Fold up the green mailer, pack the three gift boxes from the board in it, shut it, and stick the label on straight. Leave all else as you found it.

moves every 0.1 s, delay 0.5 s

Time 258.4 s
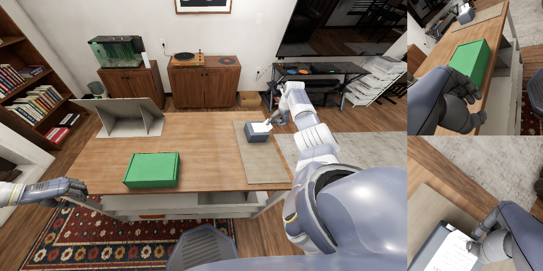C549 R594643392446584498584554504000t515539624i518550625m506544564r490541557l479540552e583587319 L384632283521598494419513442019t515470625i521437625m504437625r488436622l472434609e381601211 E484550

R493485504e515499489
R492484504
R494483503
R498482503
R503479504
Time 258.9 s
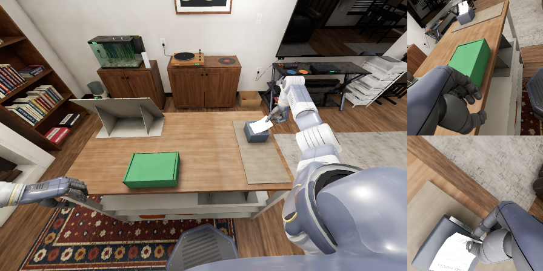C549 R590636392446584499584554504000t515540624i518550625m506545563r490542556l478541551e585587318 L384632283521598494419513442019t515470625i521437625m504437625r488436622l472434609e381601211 E484550

R508477505
R509482504t503512496i501490496
R505493504
hold
hold
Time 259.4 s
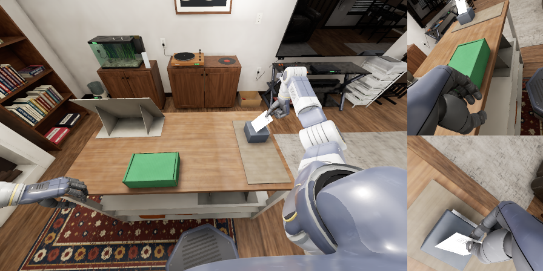C549 R587626392446584499584554504000t515540624i518550625m506545563r490543556l478542551e586583319 L384632283521598494419513442019t515470625i521437625m504437625r488436622l472434609e381601211 E484550

hold
hold
R477500495499494497500
R455499487499489494500e514522481
R447498484500487492500
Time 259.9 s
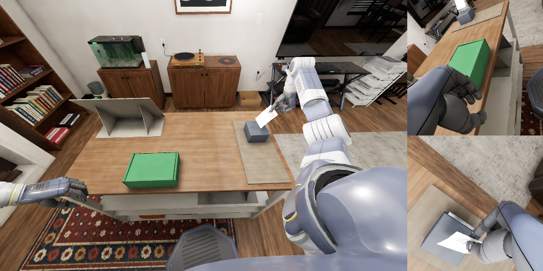C549 R589618392445584498584555504000t515540624i517550625m506545563r490543556l478542551e586579320 L384632283521598494419513442019t515470625i521437625m504437625r488436622l472434609e381601211 E484550

R447498483500487493500
R447499483500487494500e509505490
R447499484501486494500e513491493
R447499484501486495500e512483497
R447500483500487496500e507478502
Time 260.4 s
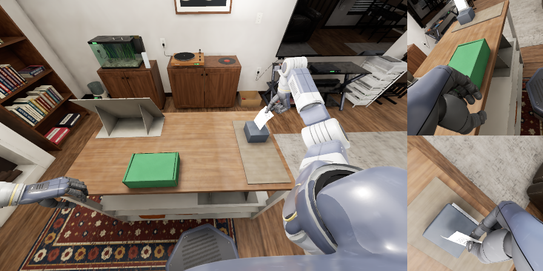C549 R580617389450586494586551511000t515540624i517550625m506545562r490543556l478542551e587582318 L384632283521598494419513442019t515470625i521437625m504437625r488436622l472434609e381601211 E484550

R447500483500487496500e504472505
R447501484500487497500e500470507
R447501483499487498500e495467509
R448501483499487499500e490465510
R448501483499487499500e485467510 Le506500487
